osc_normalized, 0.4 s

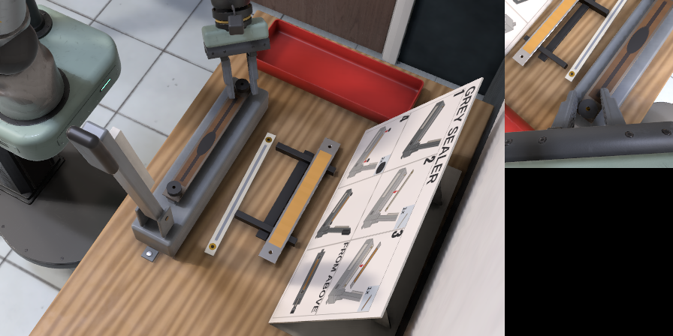R 483 120 94, 36 -42 -84, -76 -65 0, 32. Camera 838 -514 1097, -23 43 -87, 88 47 0

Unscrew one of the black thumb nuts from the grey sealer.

[-0.117, 0.121, 0.001, 0.000, 0.000, 0.000, 0.42]
